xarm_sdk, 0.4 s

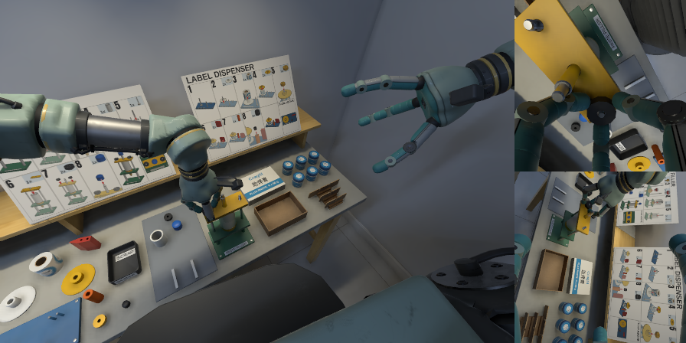R 337 -329 1272, 38 71 -60, 90 -15 40, 142, tips 0 -82 147, 71 41 147, -71 41 147. L 431 -6 1019, 0 0 -100, -100 -9 0, 27, tips 0 22 146, 18 -10 146, -20 -10 146. Base. Camera 99 -30 1499, 64 -23 -73, -34 -94 0
right.set_servo_cartesian([337.5, -329.5, 1272.0, 146.2, -44.2, 105.6])
right.set_gripper_position(850)
right.move_thumb(0.0, -81.8, 146.7)
right.move_index(70.7, 40.7, 146.7)
right.move_middle(-70.7, 40.7, 146.7)
left.set_servo_cartesian([431.4, -5.6, 1019.2, 179.9, 0.1, -85.0])
left.set_gripper_position(164)
left.move_thumb(0.0, 22.5, 146.0)
left.move_index(17.8, -10.2, 145.7)
left.move_middle(-19.8, -10.2, 146.2)
base.move(0.0, 0.0, 0.0)

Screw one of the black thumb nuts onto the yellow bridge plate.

right.set_servo_cartesian([337.7, -329.2, 1271.9, 146.2, -44.1, 105.6])
left.set_servo_cartesian([431.4, -5.7, 1019.5, 179.8, -0.1, -30.9])
left.set_gripper_position(169)
left.move_thumb(0.0, 22.9, 145.7)
left.move_index(17.7, -10.5, 145.3)
left.move_middle(-20.7, -10.5, 146.0)
base.move(0.2, -0.1, 0.0)
